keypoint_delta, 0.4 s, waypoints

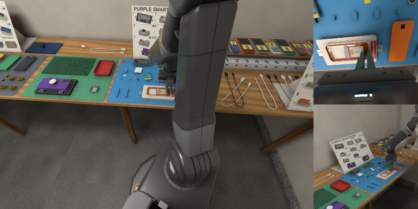R 64 558 494, 0 100 0, 100 0 -7, 7. Base. Camera 598, 0 81 58, 100 0 0

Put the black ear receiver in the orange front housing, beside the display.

R500507501496500501505500500
